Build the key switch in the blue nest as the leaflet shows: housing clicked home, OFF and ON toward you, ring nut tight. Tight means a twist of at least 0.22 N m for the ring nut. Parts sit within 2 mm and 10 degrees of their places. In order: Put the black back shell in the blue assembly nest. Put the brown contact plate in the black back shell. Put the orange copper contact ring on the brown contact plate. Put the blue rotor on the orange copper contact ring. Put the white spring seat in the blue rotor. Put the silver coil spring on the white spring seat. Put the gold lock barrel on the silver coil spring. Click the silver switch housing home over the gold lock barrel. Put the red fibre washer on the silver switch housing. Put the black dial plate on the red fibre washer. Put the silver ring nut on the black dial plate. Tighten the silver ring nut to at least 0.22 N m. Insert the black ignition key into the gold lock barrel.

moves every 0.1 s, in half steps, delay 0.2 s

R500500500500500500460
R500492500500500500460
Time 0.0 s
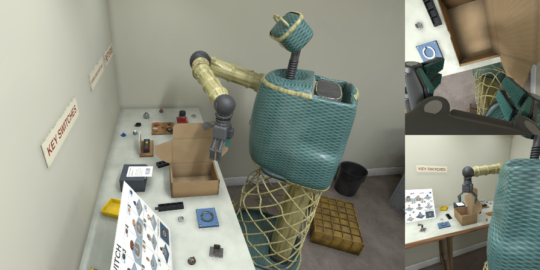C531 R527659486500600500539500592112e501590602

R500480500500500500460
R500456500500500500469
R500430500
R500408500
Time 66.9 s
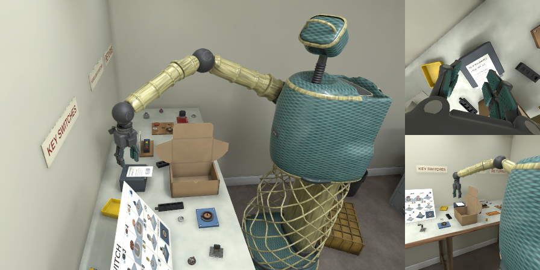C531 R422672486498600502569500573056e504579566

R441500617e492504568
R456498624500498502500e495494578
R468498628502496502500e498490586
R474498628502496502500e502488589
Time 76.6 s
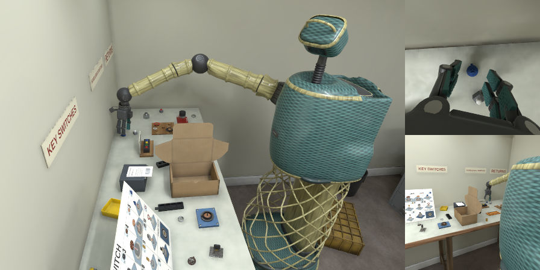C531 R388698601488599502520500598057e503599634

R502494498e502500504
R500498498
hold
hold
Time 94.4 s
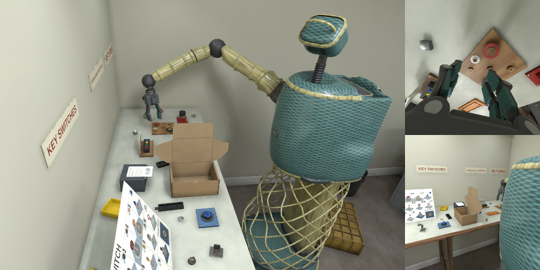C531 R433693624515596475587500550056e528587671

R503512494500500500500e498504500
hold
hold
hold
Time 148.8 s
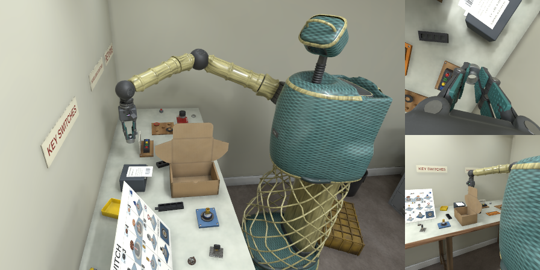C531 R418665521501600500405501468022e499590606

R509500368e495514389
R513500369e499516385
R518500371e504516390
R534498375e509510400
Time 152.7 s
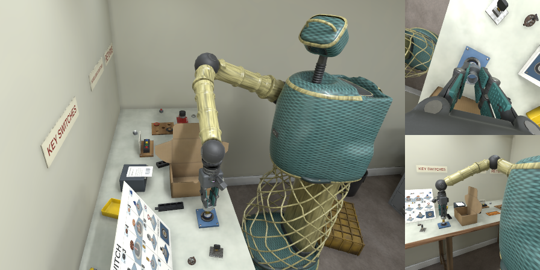C531 R514684438500600500405500468022e509580548

R500512502
R500518500
R500520500
R500518500
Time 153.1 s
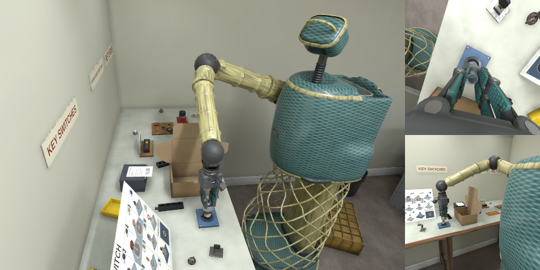C531 R514687438500600500405500468022e509581548

R500516500
R500514500
R502512500e496512500
R502510500
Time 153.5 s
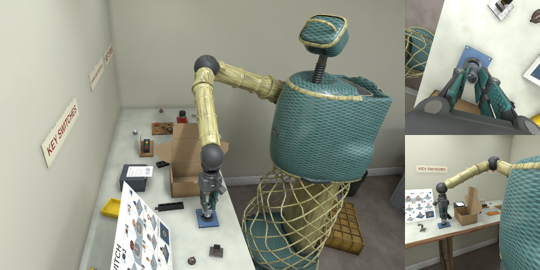C531 R514691438500600500405500468022e508583547

R500510500
hold
hold
hold
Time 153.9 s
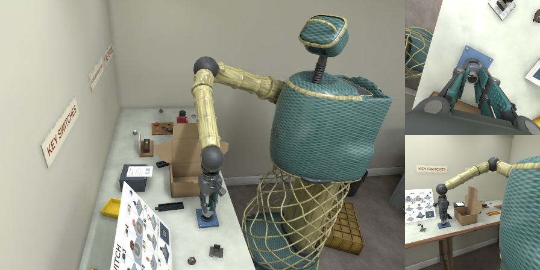C531 R514692438500600500405500468022e508584547

hold
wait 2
R502502502
R504502502
R502502504
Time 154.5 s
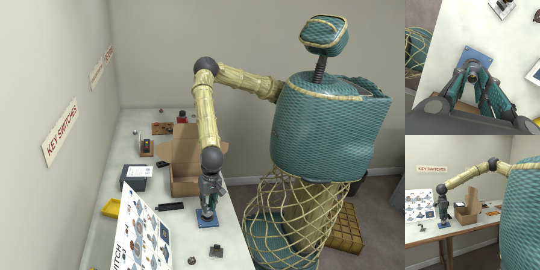C531 R514692438500600500405500468022e508584547

hold
R498502502
R496502500
R496504498
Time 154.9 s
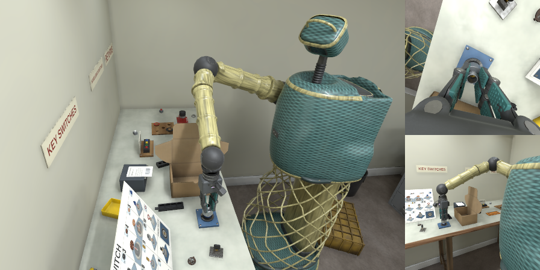C531 R514692439500600500405500468022e508584547

R496504496
R500502496
R502502496
R504502498
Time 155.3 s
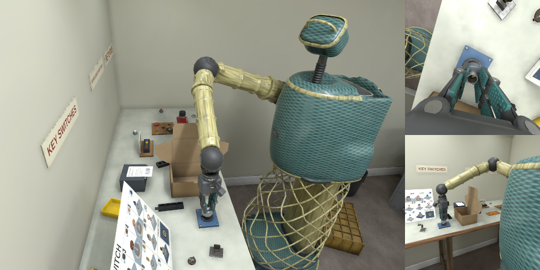C531 R514692438501600500405501468022e508585547

R504500500
R504500504
hold
R500502502
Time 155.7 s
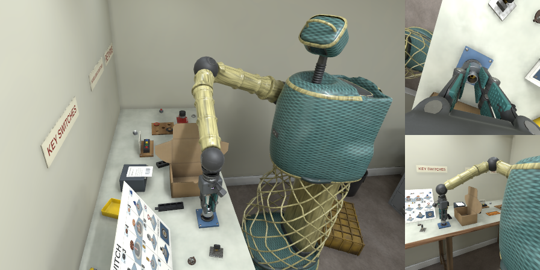C531 R514692438500600500405500468022e508584547

R498502500
R498502500
hold
hold
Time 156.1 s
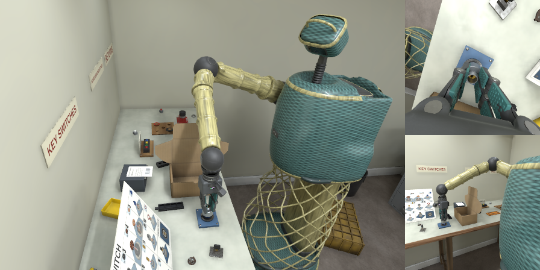C531 R514693438500600500405500468022e508584547

R500504500
R500508500
R500510500
R500510500
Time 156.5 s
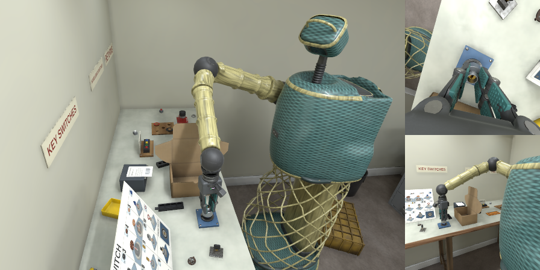C531 R514694438500600500405500468022e508585546

R500510500
R500510500e496510500
R500510500e496510500
R500514500e496512498
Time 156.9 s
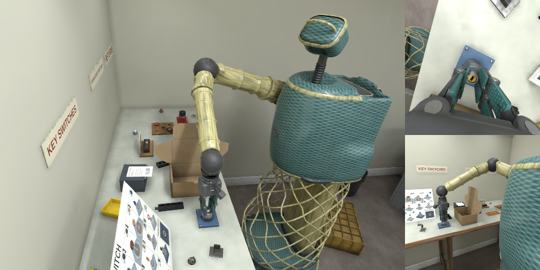C531 R514696438500600500405500468022e508586546

R500518500
R500522500
R500526500
R500528500
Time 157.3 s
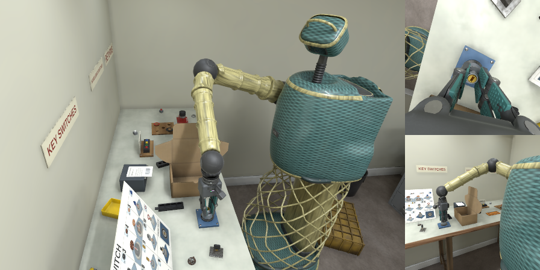C531 R514696438500600500405500468022e507587546

R500528500500500500490
hold
hold
hold
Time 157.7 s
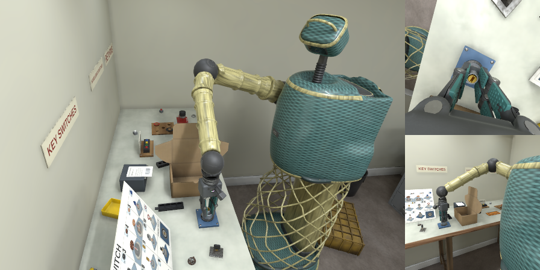C531 R514697438500600500405500469021e508587545

hold
R498520502
R498512502
R498506500
R500498500
R500494500
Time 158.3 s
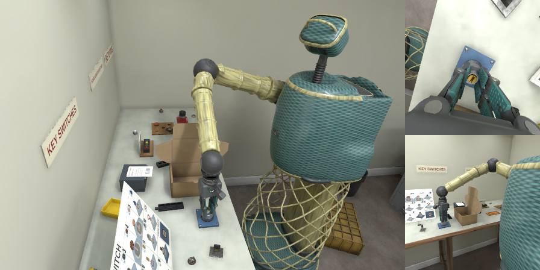C531 R514696438500600500405500469021e507587546

R500492500
hold
hold
hold
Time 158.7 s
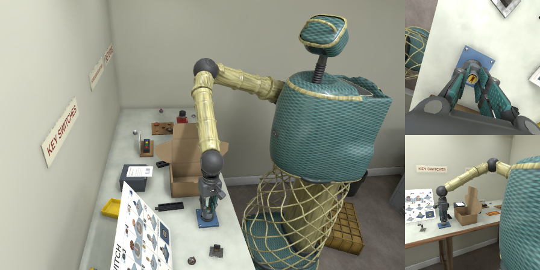C531 R514696438500600500405500469021e508586546

R500502500
R500504500
R500506500500508500500
R500508500500514500500e500502498
R500504502500512500500e500502500
R500500502500506500511
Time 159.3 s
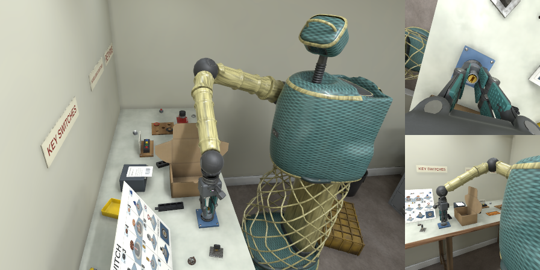C531 R514696438500600500404500470021e508586546

hold
hold
hold
hold
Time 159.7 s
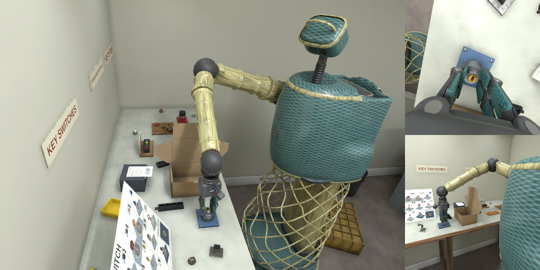C531 R514696439500600500403500475033e508586546

hold
R500486500
R498470500500500500536
R496442502e505472515
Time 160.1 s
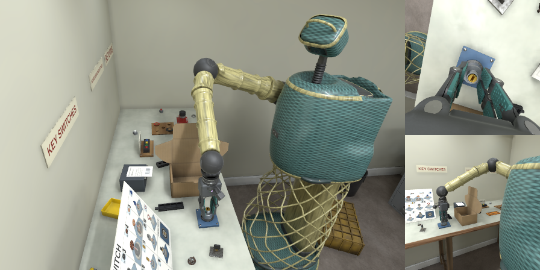C531 R514696439500600500403500475032e508586546

R488420503e504466522
R463412509e503466530
R438420514e499476534
R408444521e490494537
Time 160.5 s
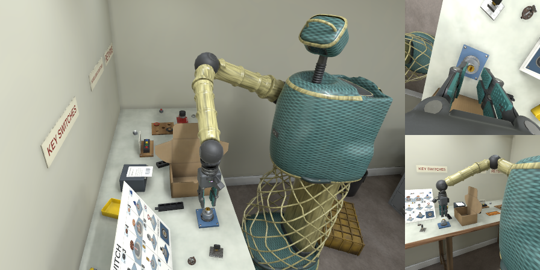C531 R510680439500600500403500475034e509578551

R385466527e483512535
R373486530e479528528
R369496530e482532522
R371502530e483534514
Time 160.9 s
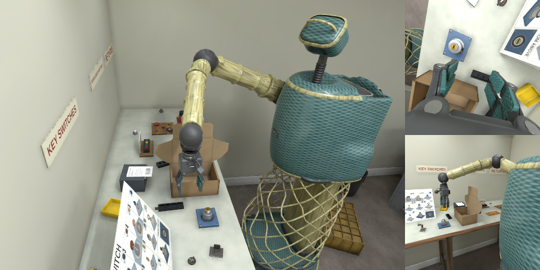C531 R487671445501600500403501475068e506580558

R371500530e485534509
R368502532e486538501
R368502534e488540495
R375502542e488538499
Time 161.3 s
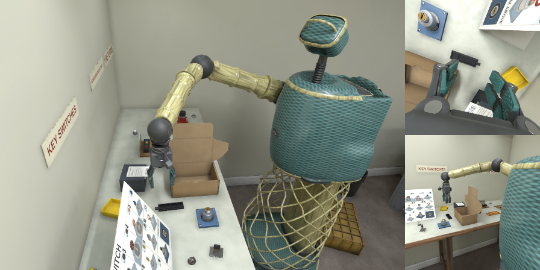C531 R459671451501600500403501475068e502588560

R384500557e487534509
R398500579e487522533
R416500600e484510559
R443500617e485494589
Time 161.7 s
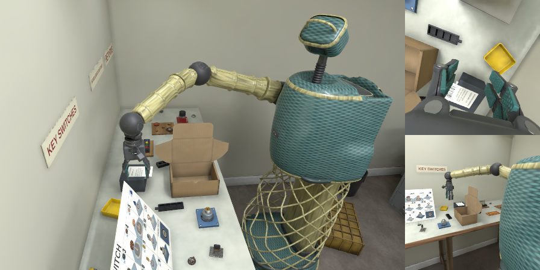C531 R435671464501600500403501475068e500595563

R468500628e490482610
R489498632e496476622
R501498635e502476627
R507498633e508478625
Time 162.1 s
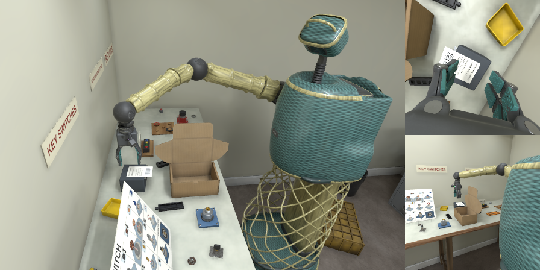C531 R426672491500600500403500475068e497593585

R507500633e515482622
R507500633e519486618
R507498633e523490615
R507498633e528494611
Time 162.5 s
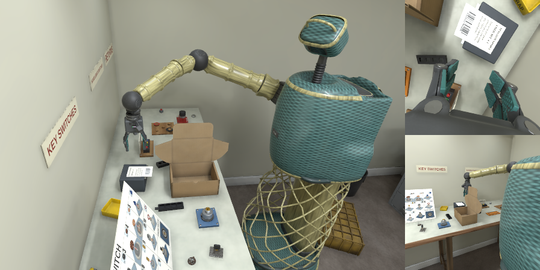C531 R428672520500600499403500475068e500588612

R507498633e532496608
R507500633e536500604
R505500633e539504600
R505498633502502500500e543506599
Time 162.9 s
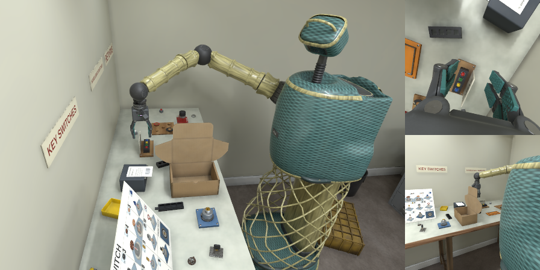C531 R429672545500600499403500475068e505587630

R507498633e545506595
R507498633e548508589
R507498633e550510585
R507500633e553514581
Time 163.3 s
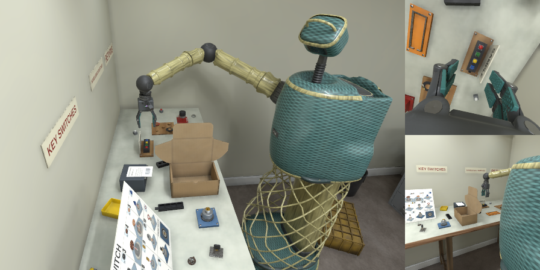C531 R431672574500600500403499476068e514589652

R508498631e553516577
R508498631e553516571
R506502631e554520567
R506518627e548528561
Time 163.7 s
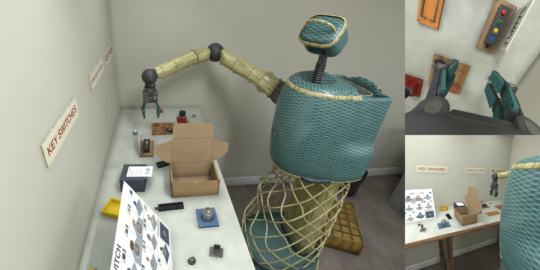C531 R432671603500600499403500476068e526592671

R505536615e543530552
R505564591e527534537
R504582563e512534521
R503586534e499530508
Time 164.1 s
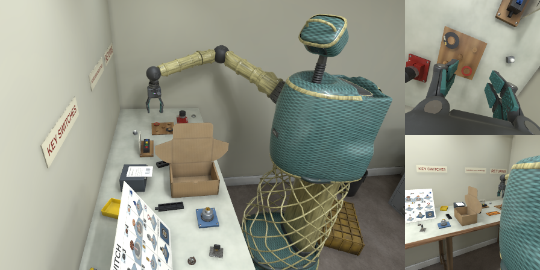C531 R434679631500600499403500476068e538599686

R501576514e494528501
R502554504
R502532498
R502514496
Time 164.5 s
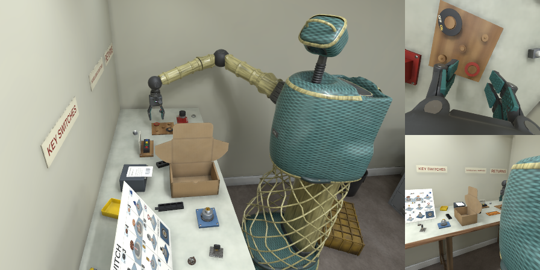C531 R434695636500600500403500476068e537604687

hold
R500498498
hold
hold
hold
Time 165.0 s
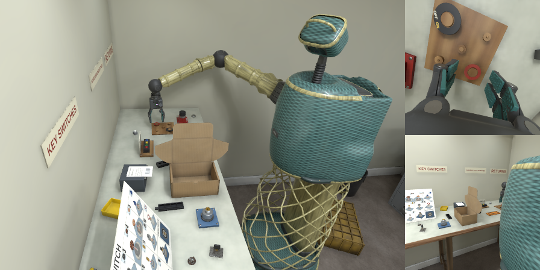C531 R434698636500600500403500476068e537605687

hold
R500498496
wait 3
R500510498500500500484
R500524498
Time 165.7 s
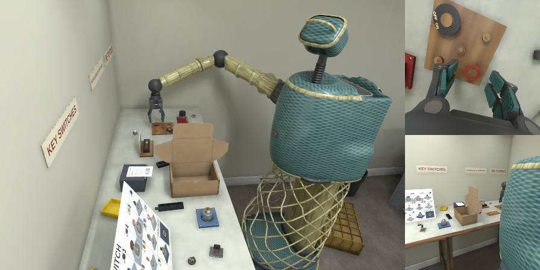C531 R434698636500600500403500476068e537605687

R500530498
R500526500
R500514500
R502504498
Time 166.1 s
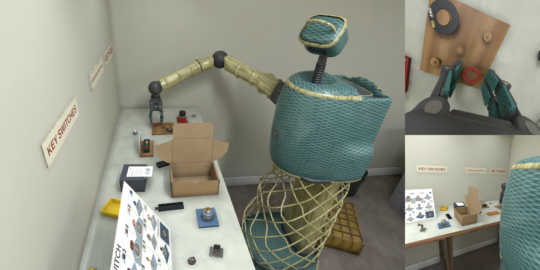C531 R434703636500600500403500476052e535607686

hold
hold
R500498498500500500483
hold
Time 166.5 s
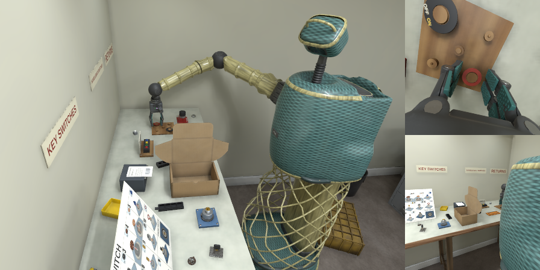C531 R434704636500600500403500476052e535607686

hold
hold
hold
R500500500500500500495
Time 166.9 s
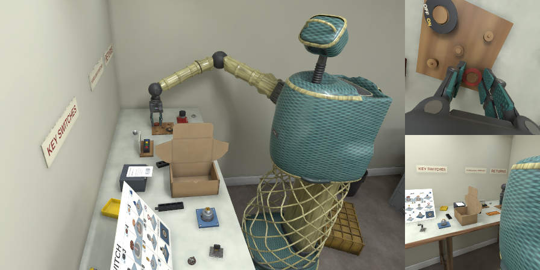C531 R434704636500600500403500476039e535607686

hold
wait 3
R500486498
R500468498
R501438494e511486507
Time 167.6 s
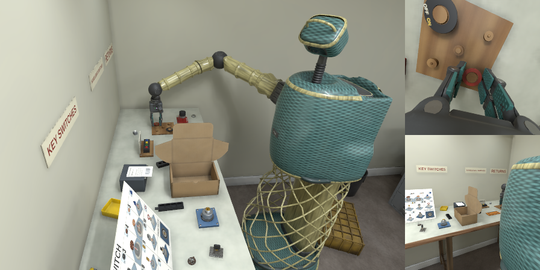C531 R434704636500600500403500476038e535607686

R501414488e512478505
R501394472e506464497
R499390452e496456484
R497406423e479458468
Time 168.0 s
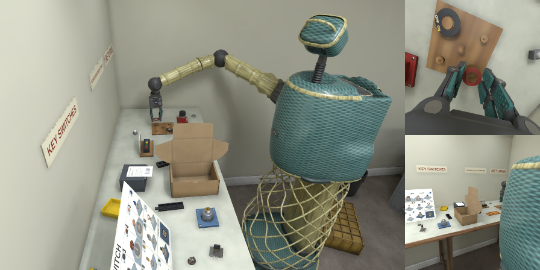C531 R434690634500600500403500476038e538601686

R496434399e466462455
R493466381e453472443
R494488369e446478435
R495500363e445482428
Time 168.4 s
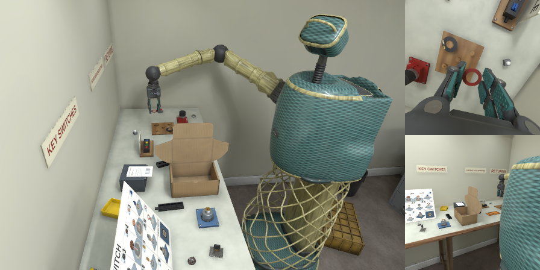C531 R433673620500600500403500476038e534595681

R495500363e447482425
R495500365e447486421
R495498365e448488417
R495498365e450488411
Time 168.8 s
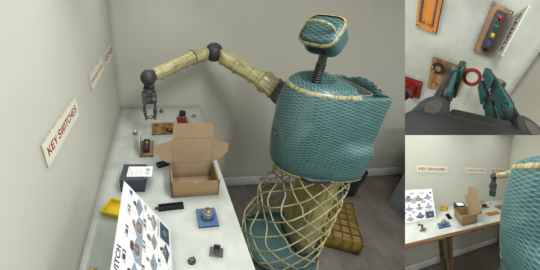C531 R431672588500600500403500476038e519589661

R495500365e453492407
R495500365e455496403
R493498365e457496400
R495500365e462500398
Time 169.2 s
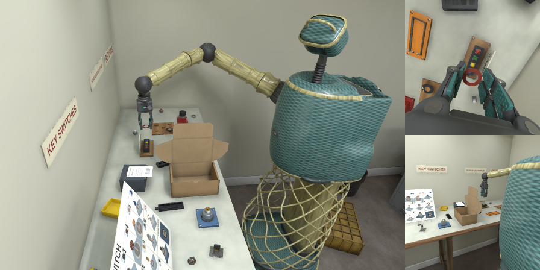C531 R430671559500600500403501476038e509587641

R495500367e466504396
R495500367e470504391
R495500367e474508389
R495500365e479512385
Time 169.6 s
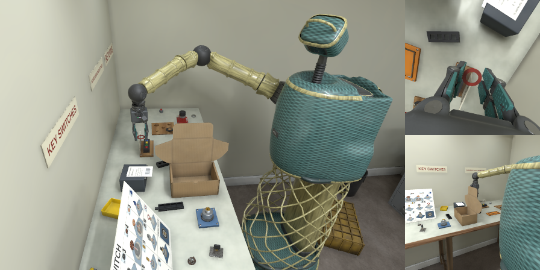C531 R428671530500600500403500476038e501588617

R495498365e483514380
R495500367e488518376
R497500367e494522375
R505500366e502522378
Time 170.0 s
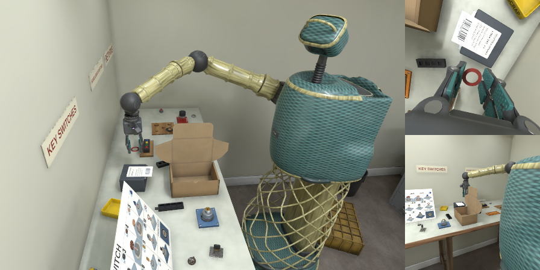C531 R427671501501600500403501476038e497591591

R517500369e507520382
R540498377e513508401
R565500388e515498423
R591498408e515484453
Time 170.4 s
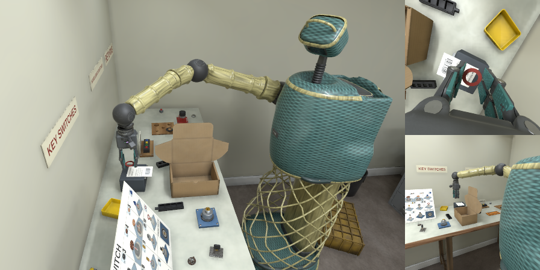C531 R429671472501600500403501476038e499595566

R609498428e514472479
R621500449e511466495
R626498462e512460505
R629498470e512462505
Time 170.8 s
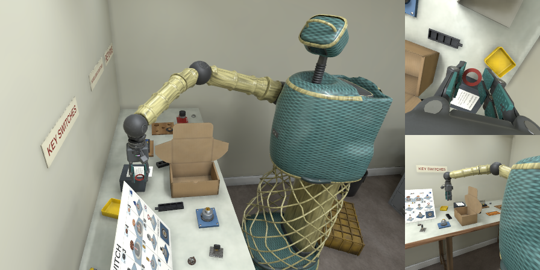C531 R446672455499600500403499476038e501592559

R631498472e514462499
R631498472e515466491
R631500472e518466484
R631506470e518472476
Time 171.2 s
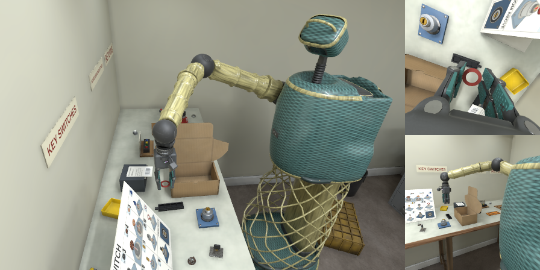C531 R477671446499600500403499476038e505581558

R627516472e519478470
R609538476e513496465
R584558482e507512465
R551572489e499526470
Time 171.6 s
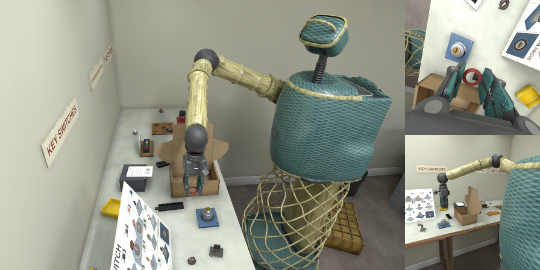C531 R501673441499600500403499476038e509577554

R525570494e494532477
R508554499
R502534500
R500514500
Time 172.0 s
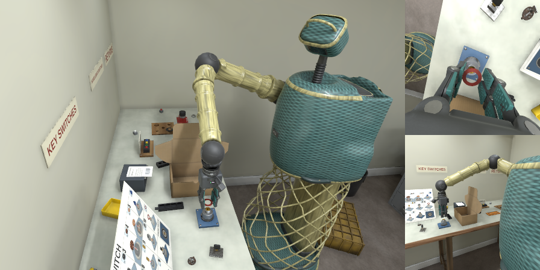C531 R514689438500600500403500476038e509582547

hold
hold
hold
hold
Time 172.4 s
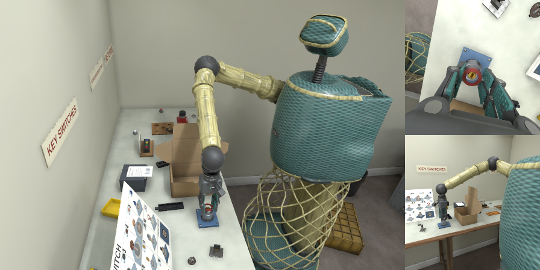C531 R514692438500600500403500476038e509583546

hold
hold
R500500502
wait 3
R500502500
R502504500502498500500
R502506496514498503500
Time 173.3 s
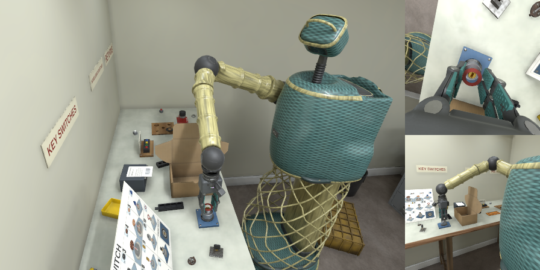C531 R514692438500600500403500476038e509583546

R503508494524500506500
R503510492526500506500
R503508494522500506500e521510450
R500504500e511508473
